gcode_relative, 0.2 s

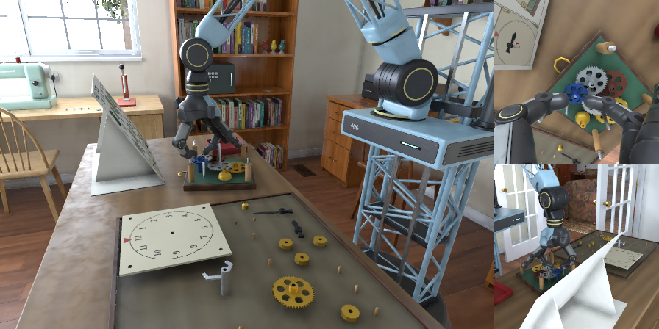R 646 -164 72, 0 0 -100, -95 -32 0, 23, tips 0 -24 158, 30 125 157, 0 22 160, -30 124 158. Base. Camera 912 663 396, -42 -83 -38, -89 45 2

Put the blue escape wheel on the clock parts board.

G91 G1 X0.3 Y-0.3 Z-4.1 A0.0 B0.0 C0.0 S22.9
